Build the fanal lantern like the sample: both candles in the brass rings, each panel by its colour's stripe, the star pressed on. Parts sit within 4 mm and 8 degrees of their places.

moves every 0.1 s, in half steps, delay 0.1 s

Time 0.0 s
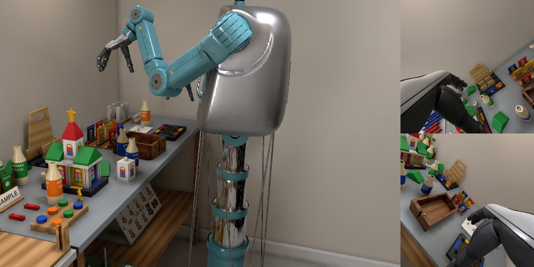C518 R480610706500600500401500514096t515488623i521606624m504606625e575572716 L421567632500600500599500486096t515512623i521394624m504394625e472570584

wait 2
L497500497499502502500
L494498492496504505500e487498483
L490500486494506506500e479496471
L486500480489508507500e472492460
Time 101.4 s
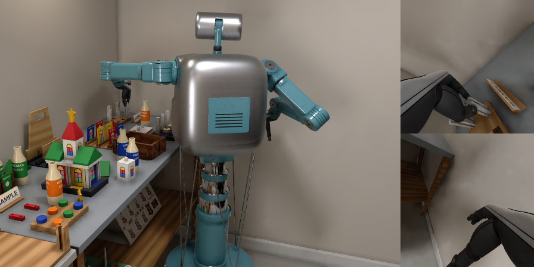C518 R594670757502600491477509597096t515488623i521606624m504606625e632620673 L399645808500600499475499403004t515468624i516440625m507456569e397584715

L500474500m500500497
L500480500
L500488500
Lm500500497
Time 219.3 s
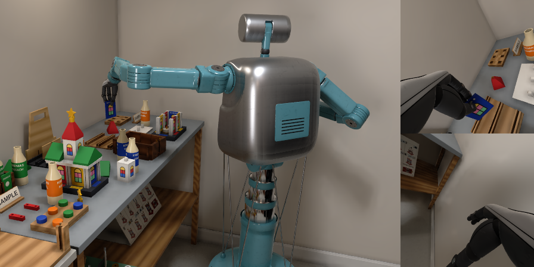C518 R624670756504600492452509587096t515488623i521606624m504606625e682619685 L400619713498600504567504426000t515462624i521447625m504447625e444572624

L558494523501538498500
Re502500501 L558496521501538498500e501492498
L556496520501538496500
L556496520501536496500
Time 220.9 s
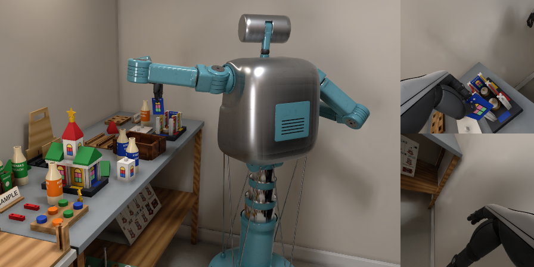C518 R624670756504600492452509587096t515488623i521606624m504606625e682619685 L454620732507600502470504405000t515462624i521447625m504447625e442569636

L532510511
L519510507
hold
hold
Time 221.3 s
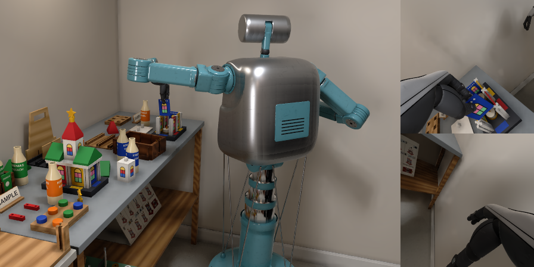C518 R624670756504600492452509587096t515488623i521606624m504606625e682619685 L460622734507600502469504405000t515462624i521447625m504447625e442569639

hold
L498504499
L498508499497498501500
L498510499
L500510500
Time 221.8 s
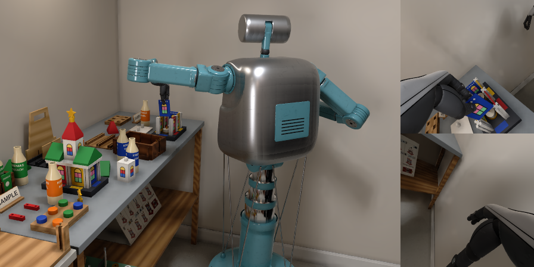C518 R624670756504600492452509587096t515488623i521606624m504606625e682619685 L460623734507600501470503405000t515462624i521447625m504447625e442569640

L500510500
L500508500
L497506501
L495502502
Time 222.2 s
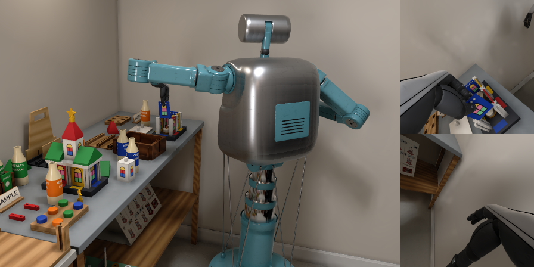C518 R624670756504600492452509587096t515488623i521606624m504606625e682619685 L460625734507600501470503405000t515462624i521447625m504447625e441569640

L497502501501500504500
L503506499502500507500
L507508498503500510500
L510508497502500511500
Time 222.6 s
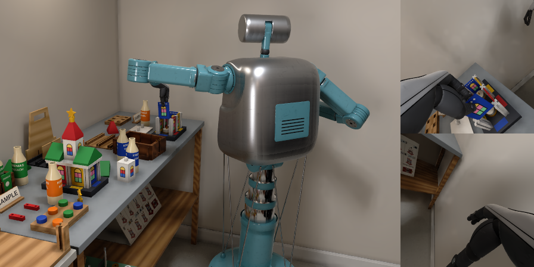C518 R624670756504600492452509587096t515488623i521606624m504606625e682619685 L459626734504600502470503405000t515462624i521447625m504447625e441569640

L510506497503500510500
hold
L503500499
hold
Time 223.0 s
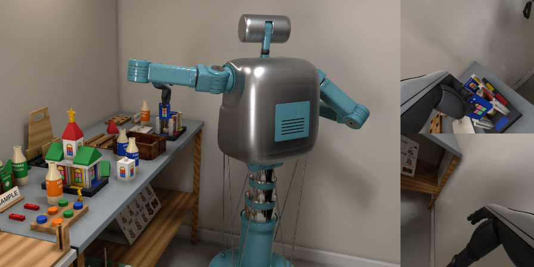C518 R624670756504600492452509587096t515488623i521606624m504606625e682619685 L461627734498600504470503405000t515462624i521447625m504447625e441569639

hold
L500508500
L500518500
L500530500500498500500
L500538500
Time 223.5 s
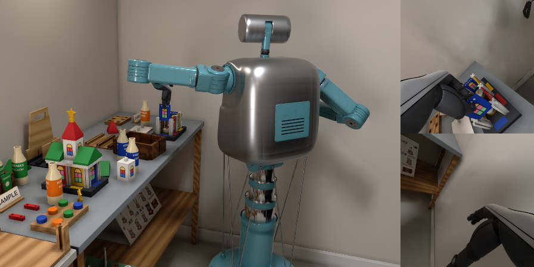C518 R624670756504600492452509587096t515488623i521606624m504606625e682619685 L461629734498600504470503405000t515462624i521447625m504447625e441570640

L500542500e499504508
L500544500
L502542501
L502542501500498500500
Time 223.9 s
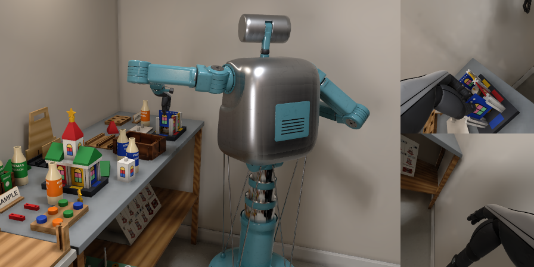C518 R624670756504600492452509587096t515488623i521606624m504606625e682619685 L461637734498600504471503404000t515462624i521447625m504447625e441571641

L500534500
L500524500
L501516498
L500512500
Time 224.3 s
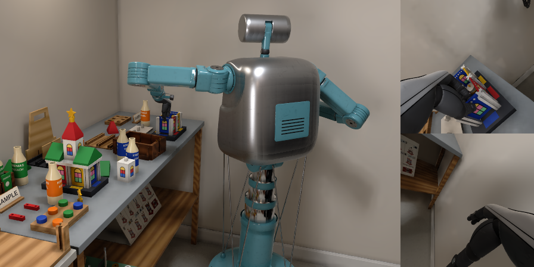C518 R624670756504600492452509587096t515488623i521606624m504606625e682619685 L461644734498600504472503404000t515462624i521447625m504447625e441574643

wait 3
Lt500495498i500503499m500502499
Lt500499500i500501500m500501500
Lt500501500i500499500m500499500
Lt500502500i500498500m500498500
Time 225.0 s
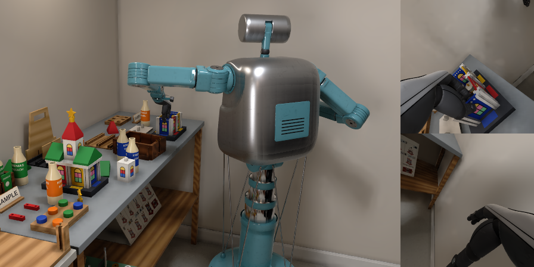C518 R624670756504600492452509587096t515488623i521606624m504606625e682619685 L461646734498600504472503404001t515463624i521446626m504447625e441574643

Lt500502500i500498500m500497500
Lt500503500i500497500m500497500
Lt500508500i500490500m500490500
Lt500513500i500485500m500486500
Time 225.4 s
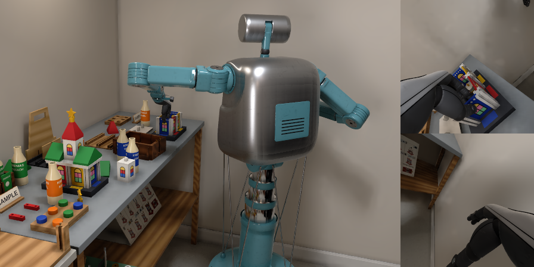C518 R624670756504600492452509587096t515488623i521606624m504606625e682619685 L461646734498600504472503404007t515465624i521444626m504443625e441574643

Lt500517500i500482500m500483500
Lt500519500i500481500m500481500
Lt500519500i500482500m500482500
Lt500519500i500482500m500481500
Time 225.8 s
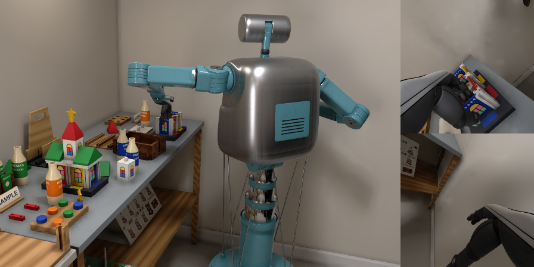C518 R624670756504600492452509587096t515488623i521606624m504606625e682619685 L461646734498600504472503404053t515487624i521420626m504420625e441574643

Lt500515500i500485500m500485500
Lt500509500
hold
hold
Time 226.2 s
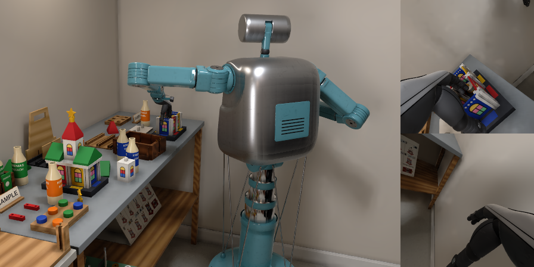C518 R624670756504600492452509587096t515488623i521606624m504606625e682619685 L461646734498600504472503404082t515502624i521405626m504405625e441574643

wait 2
L498492499
L498482499
L486466503
L464448511
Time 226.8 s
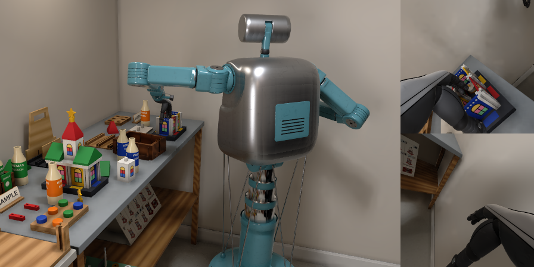C518 R624670756504600492452509587096t515488623i521606624m504606625e682619685 L461643734498600504472503404082t515502624i521405626m504405625e441574642

L438446518498498499500
L415462525
L401484528498500499500
L396504529496498499500e501506545
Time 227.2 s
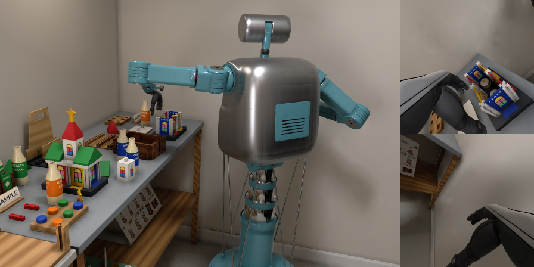C518 R624670756504600492452509587096t515488623i521606624m504606625e682619685 L443634739499600503472502404082t515502624i521405626m504405625e441572645

L403528527e502512558
L415552525498498499500
L436568518
L461572509
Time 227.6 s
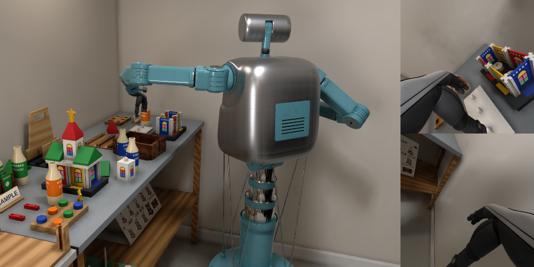C518 R624670756504600492452509587096t515488623i521606624m504606625e682619685 L427641743501600501473501404082t515502624i521405626m504405625e442575655

L479562505499498502500
L491546501
L497532501
L498522499
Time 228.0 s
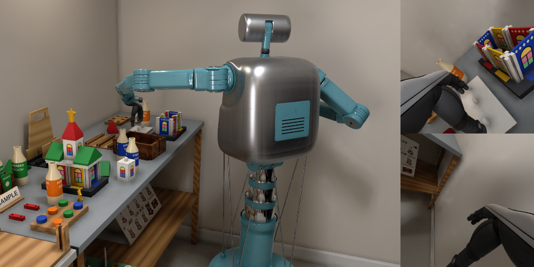C518 R624670756504600492452509587096t515488623i521606624m504606625e682619685 L423653744501600500474500403082t515502624i521405626m504405625e443583661

L500512500
hold
hold
L500500500
hold
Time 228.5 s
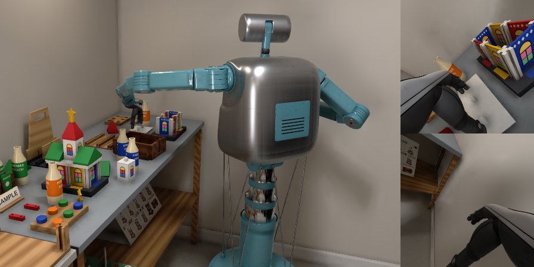C518 R624670756504600492452509587096t515488623i521606624m504606625e682619685 L423655744500600500474500403082t515502624i521405626m504405625e444585661

L500506500
L501514498
L501524498500502500500
L501530498
L500530500
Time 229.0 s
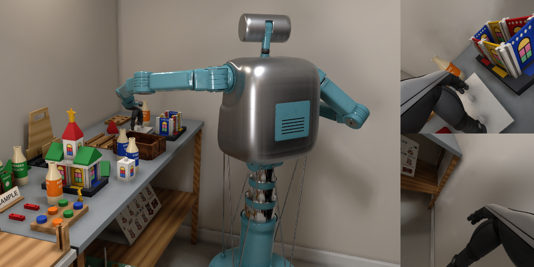C518 R624670756504600492452509587096t515488623i521606624m504606625e682619685 L423658744500600500474500404082t515502624i521405626m504405625e444586662

L500522500
L500512500
hold
hold
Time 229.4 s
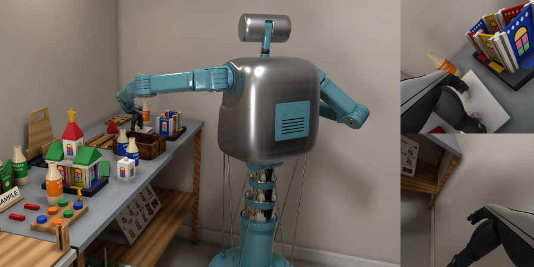C518 R624670756504600492452509587096t515488623i521606624m504606625e682619685 L423663744500600500473500404082t515502624i521405626m504405625e445589663

L500500500
hold
Lt500496500i500504500m500505500
hold
Lt500496500m500505500
Lt500496500i500503500m500505500
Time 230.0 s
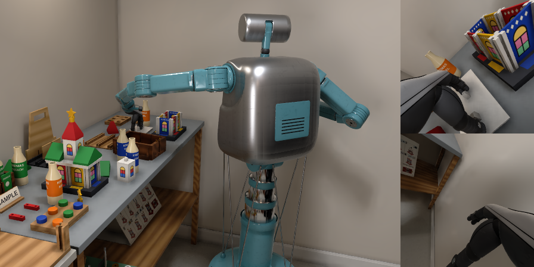C518 R624670756504600492452509587096t515488623i521606624m504606625e682619685 L423663744500600500473500404075t515499625i521408626m504409625e445589663

Lt500496500i500504500m500505500
Lt500496500m500505500
Lt500496500i500504500m500505500
Lt500496500i500504500m500501500
Lt500501500
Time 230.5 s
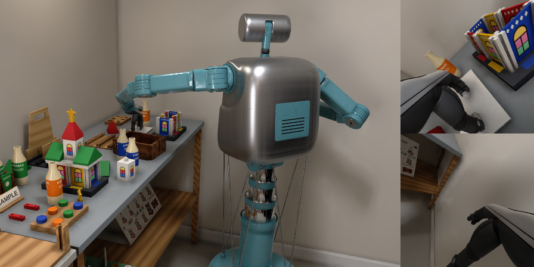C518 R624670756504600492452509587096t515488623i521606624m504606625e682619685 L423663744500600500473500404066t515495625i521413626m504415625e445589663

Li500504500
Lt500497500i500501500m500502500
Lt500491500i500502500m500503500
Lt501487500i500504500m500504500
Li500505500m500504499
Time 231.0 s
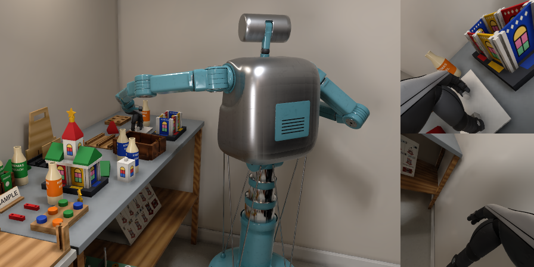C518 R624670756504600492452509587096t515488623i521606624m504606625e682619685 L423663744500600500473500404064t515493625i521415626m504414626e445589663

L500496500i500506500m500505499
L500488500m500506499
L500480500e494482498
L500476500t499489499m501508499
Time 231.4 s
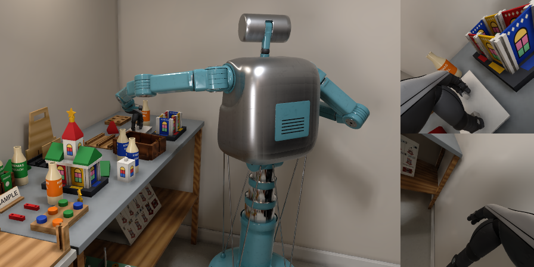C518 R624670756504600492452509587096t515488623i521606624m504606625e682619685 L423661744500600500473500404061t516492625i522419626m503414625e444588663

L498478499
hold
hold
hold
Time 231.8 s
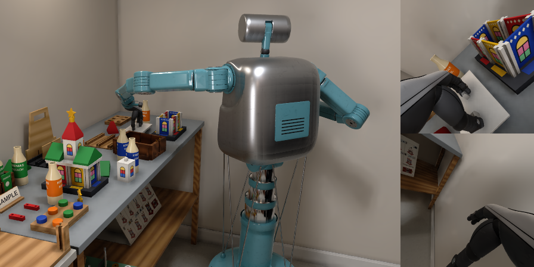C518 R624670756504600492452509587096t515488623i521606624m504606625e682619685 L423658744500600500473500404060t516491624i522419626m503414625e444586662

L501486503
L502468501
L504440499
L511418500
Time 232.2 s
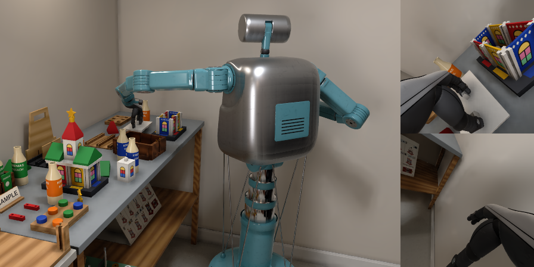C518 R624670756504600492452509587096t515488623i521606624m504606625e682619685 L423654744500600500473500404060t516491624i522419626m503414625e443584661

L523402500500502500500
L539402499500504500500e494446475
L561414501501506498500
L583434500
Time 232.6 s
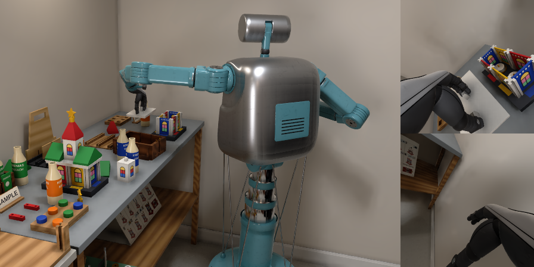C518 R624670756504600492452509587096t515488623i521606624m504606625e682619685 L429634744500600501472500404060t516491624i522419626m503414625e442574656

L598464499500504500500
L606488500500504500500
L602504500501504498500e501486498
L591514501e502488507
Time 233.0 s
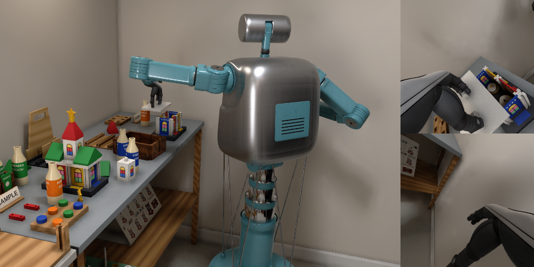C518 R624670756504600492452509587096t515488623i521606624m504606625e682619685 L450627744500600501469501405060t516491624i522419626m503414625e442569651

L568524501e501496509
L543528498
L522526499
L509520499
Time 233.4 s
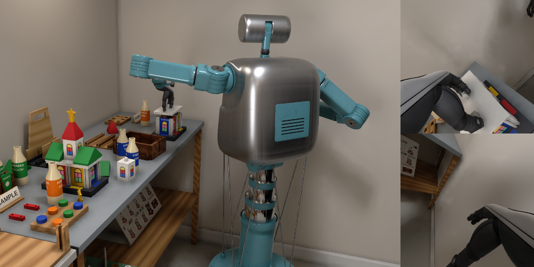C518 R624670756504600492452509587096t515488623i521606624m504606625e682619685 L463633744500600501468501405060t516491624i522419626m503414625e442568652

hold
L500502500
Lt498490500i498502500m502509499
hold
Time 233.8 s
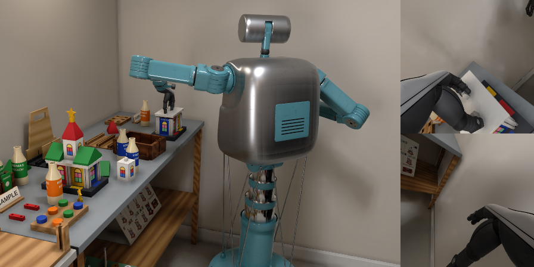C518 R624670756504600492452509587096t515488623i521606624m504606625e682619685 L464634744500600501468501405060t516491624i522419626m503414625e442568653

L500500500
L500502500500502500500
L499504497502502501500
L499504497
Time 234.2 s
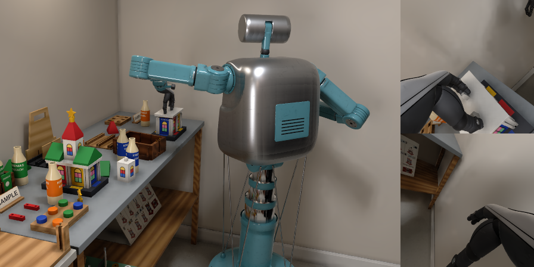C518 R624670756504600492452509587096t515488623i521606624m504606625e682619685 L464634744500600501467501406060t514492625i520420626m505414625e442568653

L500506500
L500506500
L500506500
L500506500
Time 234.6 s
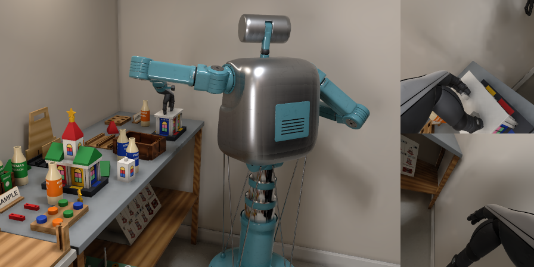C518 R624670756504600492452509587096t515488623i521606624m504606625e682619685 L464636744500600502467502406060t514492625i520420626m505414625e442569652

L500508500
L500508500
L500508500
L500508500
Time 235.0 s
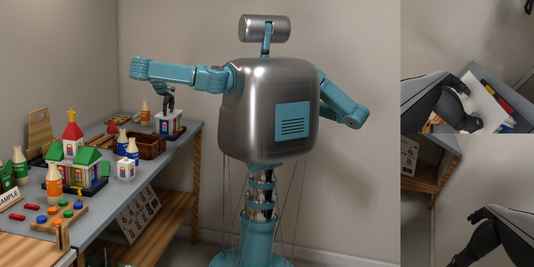C518 R624670756504600492452509587096t515488623i521606624m504606625e682619685 L464637743500600502467502406060t514492625i520420626m505414626e442570653

L500508500t500489500
hold
L500502500
hold
hold
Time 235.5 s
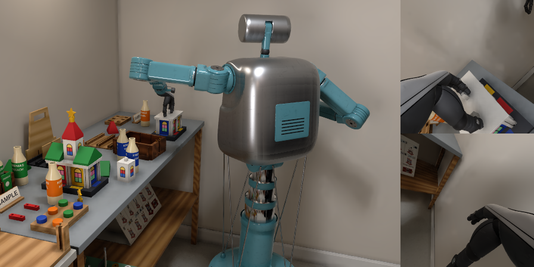C518 R624670756504600492452509587096t515488623i521606624m504606625e682619685 L464638744500600502467502406060t514492625i520420625m504413626e442570653

Lt500495500i500500499m500505500
Lt500500499i500501500m500501500
Lt500501500i500499500m500499500
Lt500501500i500498500m500498500
Lt500502501i500497500m500498500
Lt500503500i500496500m500497500
Lt500508500i500487500m500492500
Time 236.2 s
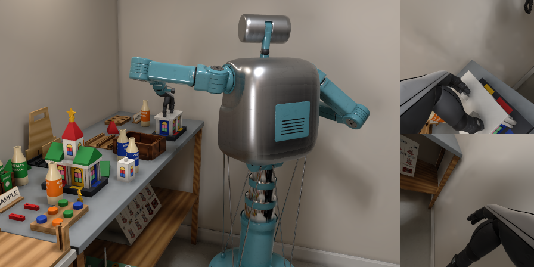C518 R624670756504600492452509587096t515488623i521606624m504606625e682619685 L464639743500600502467502406065t514494625i521418626m504411626e442570653

Lt501509500i500487500m500493500
Lt501505500m500496500
hold
hold
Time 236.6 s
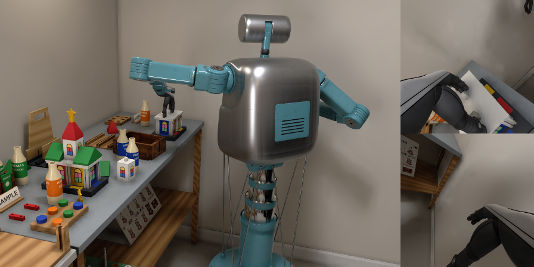C518 R624670756504600492452509587096t515488623i521606624m504606625e682619685 L464639744500600502467502406082t515502625i521405626m504405626e442570653

hold
L498494499
L498482499
L490464492500498500500
L475444480500494500500
L455440467500486500500e499482451
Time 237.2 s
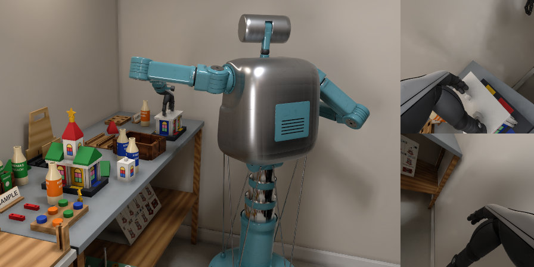C518 R624670756504600492452509587096t515488623i521606624m504606625e682619685 L463635743500600502468502405082t515502625i521405626m504405626e442569651

L436446454500478500500e500488436
L422460444498470499500e504500429
L415476440498466499500e508508431
L415486440500466500500
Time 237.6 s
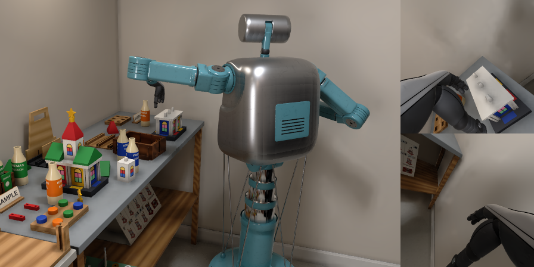C518 R624670756504600492452509587096t515488623i521606624m504606625e682619685 L450624734500600502483502402082t515502625i521405626m504405626e442567638

L419492441500464500500
L423494443500464500500
L425498443497464501500
L429500443497464501500
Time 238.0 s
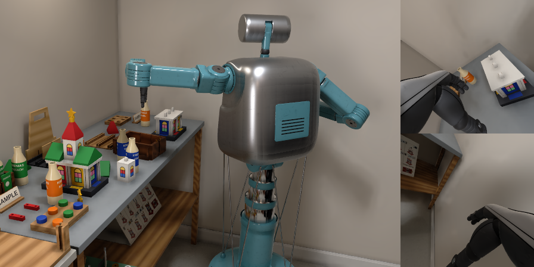C518 R624670756504600492452509587096t515488623i521606624m504606625e682619685 L430621720500600502512502401082t515502625i521405626m504405626e444572623

L434500440500462500500
L439500438500462500500
L445502434498464499500
L450500431497464501500
